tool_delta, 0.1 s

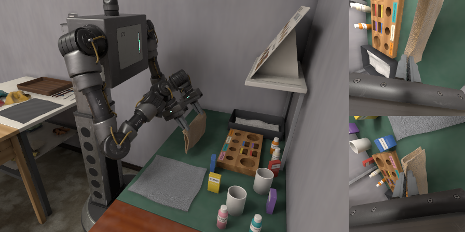R 58 518 896, 55 82 -18, -73 57 37, 5. L 142 521 1066, 54 81 -23, -73 58 35, 4. Base. Camera 668, 1 45 89, 100 -1 0

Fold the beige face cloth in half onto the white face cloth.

R500500500500500500501 L500500500500500500496 B500500500
